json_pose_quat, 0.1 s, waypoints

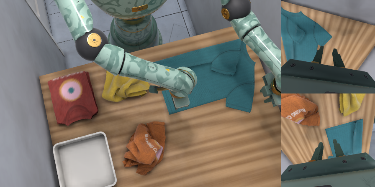R 476 46 213, 0 0 -100, -100 0 0, 33. L 552 374 209, -1 0 -100, 100 -1 -1, 31. Base. Camera 701 -133 1302, -24 5 -97, 26 97 -1
{"right": {"position": [0.476, 0.046, 0.213], "rotation": [0.000, -0.707, 0.707, -0.002], "gripper": 0.033}, "left": {"position": [0.552, 0.374, 0.209], "rotation": [0.003, -0.709, -0.705, 0.001], "gripper": 0.031}, "base": [0.000, 0.000, 0.000]}

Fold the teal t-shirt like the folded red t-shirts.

{"right": {"position": [0.475, 0.046, 0.195], "rotation": [-0.001, -0.710, 0.704, -0.005]}, "left": {"position": [0.552, 0.374, 0.191], "rotation": [0.002, -0.709, -0.705, 0.005]}}
